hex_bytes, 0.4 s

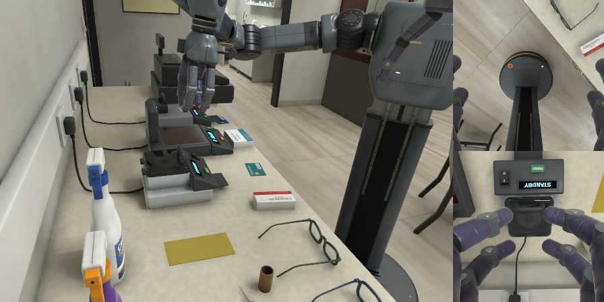R -75 259 797, -13 99 -4, 31 0 -95, 34, tips 22 -27 176, 22 27 176, -22 26 176, -22 -26 176. L 392 116 579, 0 100 0, -89 0 45, 151, tips 22 88 176, 22 -88 176, -22 -88 176, -22 88 176. Camera 521, 3 44 90, 100 -6 0

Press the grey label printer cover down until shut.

done
